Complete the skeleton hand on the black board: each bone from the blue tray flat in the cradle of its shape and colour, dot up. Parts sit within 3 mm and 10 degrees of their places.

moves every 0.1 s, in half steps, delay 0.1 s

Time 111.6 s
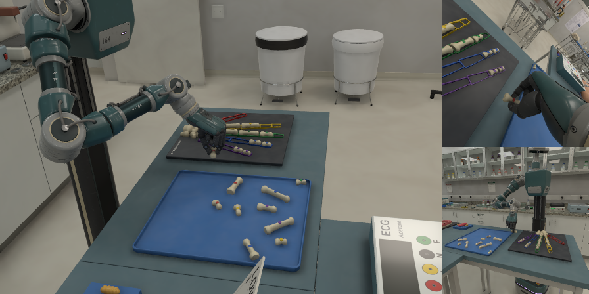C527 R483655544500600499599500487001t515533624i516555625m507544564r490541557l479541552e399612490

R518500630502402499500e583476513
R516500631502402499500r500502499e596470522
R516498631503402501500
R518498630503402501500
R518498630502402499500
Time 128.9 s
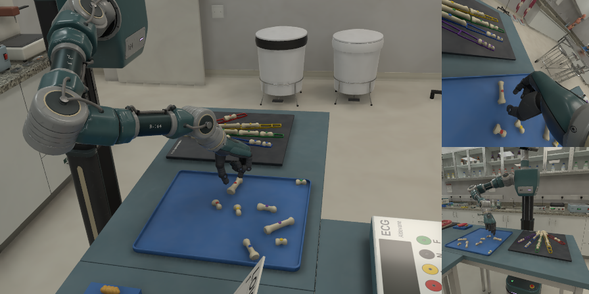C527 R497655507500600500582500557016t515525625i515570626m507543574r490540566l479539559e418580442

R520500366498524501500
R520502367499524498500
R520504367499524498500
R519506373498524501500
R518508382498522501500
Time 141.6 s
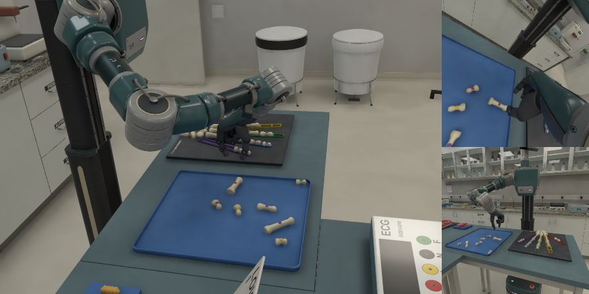C527 R498643516500600500412500547020t515523624i515571626m506544574r490541566l478539559e457590461

R495578504
R496570502500502500500
R496550502i499500500
R497528503
R497512503
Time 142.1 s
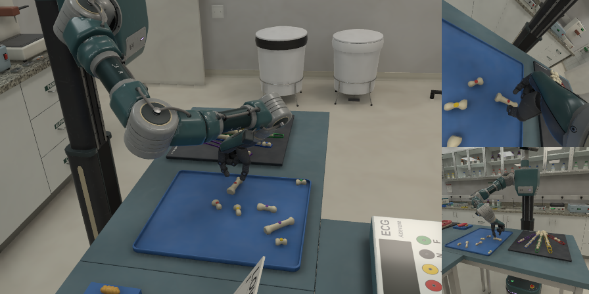C527 R497659516500600500412499547018t515524624i515570626m506544574r490541566l478539559e456597464

hold
hold
hold
R500512500t500506500i500493500
R500526500499498498500t500512500i501488500
R499526503t500512500i501488500
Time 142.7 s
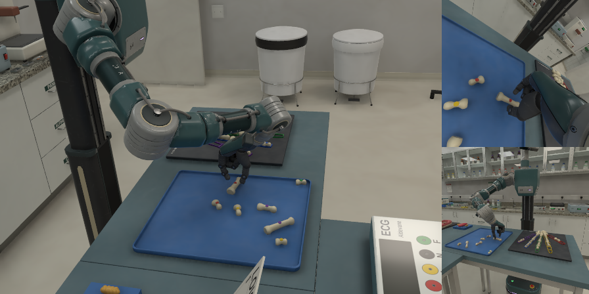C527 R497662516500600500412500547014t515526625i515567626m506544574r490541566l478539559e456598464

R499516503t501505499i501494499r500500499
R499508503t500501500i500497500r500499500
Rt500503499i501495499
Rt500508498i501491498m500500498r500500498l501500498
Rt501511497i502489496m500500497r500500497
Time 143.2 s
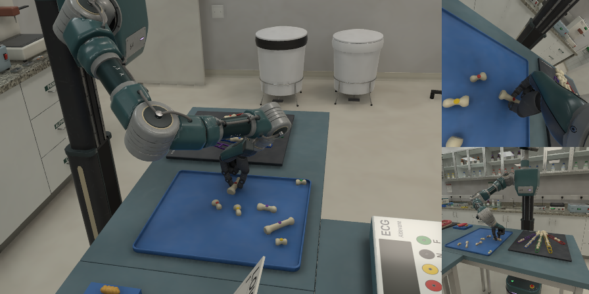C527 R498665516500600500412500547002t515534625i516558626m506544574r490540566l478539559e456599466

Rm500500497r500500497l501500497
Rt501512496i502489496m500500497r500500497
Rm500500497r500500497l500500498
Rt501511497m500500497r500500497l500500498
Rm500500497r500500497l500500498
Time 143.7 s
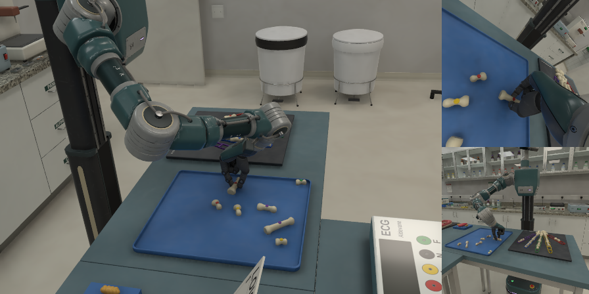C527 R498665516500600500412500547001t515534624i516557626m506544570r490540562l479539556e456599466

R499496503
R499482503m500500497r500501497l500501498
R498468505
R494464520498504501500m500500497l500501498
R490468544498510501500
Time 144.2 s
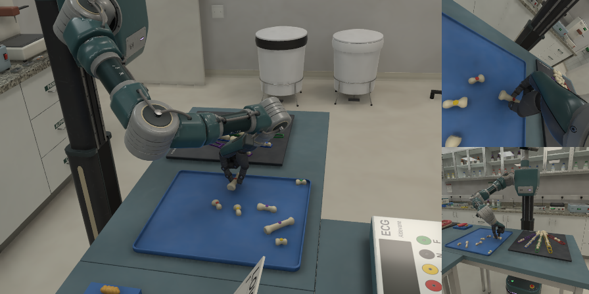C527 R498661516500600500412500547001t515534624i516557626m506544566r490540558l478540553e456598465

R486472579500516500500m500501498r500501499l500501499e516504515
R483478607500520500500
R479484622500522500500
R475490628500524500500t502511497i501490497m500500499r499501499
R476494630500526500500
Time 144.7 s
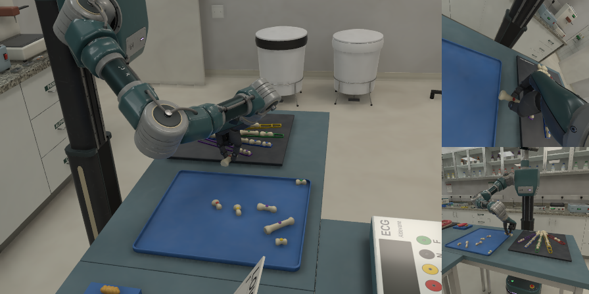C527 R494656540500600499420501560002t515534624i516557626m506545563r490541557l478542551e460601470

R476498630500526500500
R476498630502524499500
R476498630502524499500t501509498i502490497r500501499l500500499
R476498630500524500500t501508498i502491497r500501500
R478500629500526500500t501507498i501492498m500500501l501500500
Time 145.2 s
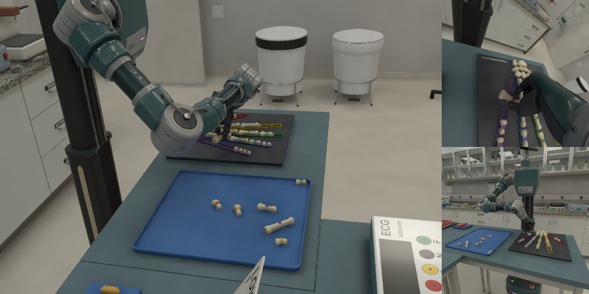C527 R489655573500600499436501577002t515534625i516558626m506545563r490542556l478542551e466609486

R476502630501526497500t501506498i501494498m500499502r500500502l501500501
R477502627501524497500t501505498i500495498m500499503r500499502l501499502
R477502623502524499500t500504499i500496499m500499504r500499503l501499503
R479502613502522499500t501505498i501495498r500499503l500499503e509510582
R483504587500518500500t501509497i502490497e507504563
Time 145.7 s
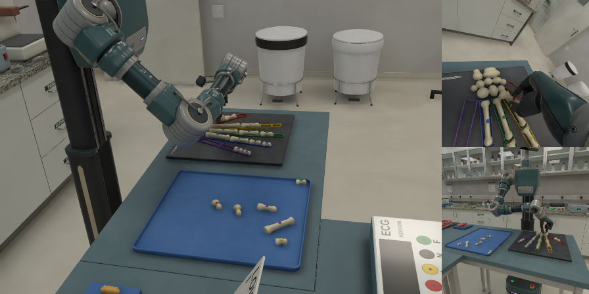C527 R484656606499600499454500589002t515534624i516558626m506544566r490542559l479541553e470615509

R490506560499512498500t501510497i502489496m500500498r500501499l500500499e510496542
R494512529t501511497r500501497e510492517
R498516510i501489496m500500497l501501498e509490500
R499512498m500501498r500501498l500501498e504494494
hold
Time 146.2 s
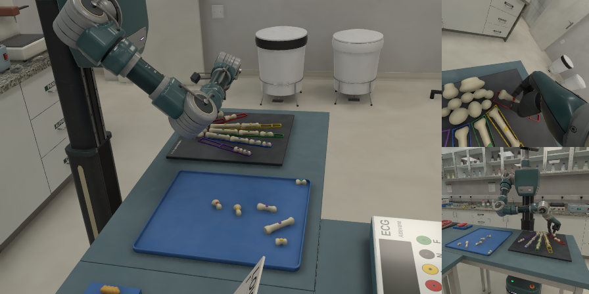C527 R482658617500600499460501592001t515535624i516557626m506544565r490542558l478541553e472614519

hold
hold
R498504501500498500500
R498510501500494500500
R496516502
R496518502
